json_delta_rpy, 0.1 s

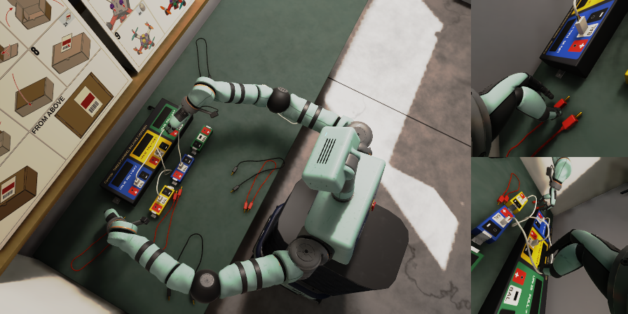R 713 35 120, 31 10 -95, 24 96 17, 10, tips 12 23 104, 13 56 106, 6 36 62. L 720 393 29, 0 0 -100, -96 30 0, 13, tips 12 -21 105, 13 -57 106, 6 -36 62. Base. Camera 323 490 1333, 11 -36 -93, -88 -47 8

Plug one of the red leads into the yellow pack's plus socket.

{"right": {"grip": 0.13}, "left": {"position": {"x": 0.0, "y": 0.0, "z": -4.9}}}
